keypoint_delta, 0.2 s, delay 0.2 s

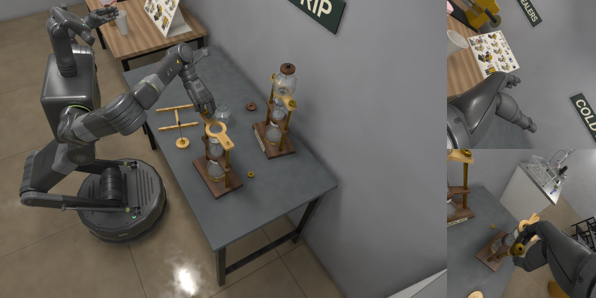R -68 808 800, 0 100 0, 65 0 -76, 32, tips 15 23 124, 24 71 125, 6 70 125, -10 40 60, -22 41 54. L -553 770 1427, 99 -12 -7, -8 -7 -99, 96, tips 15 12 123, 21 -106 124, 4 -106 125, -13 -107 122, -28 -104 102. Base. Camera 1138, 0 79 61, 100 0 0

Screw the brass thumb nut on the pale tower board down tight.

R499499499477500466522501536t500500500i500500500m500501500r500501504l501498504 L499500500500499499500499499 B500500500
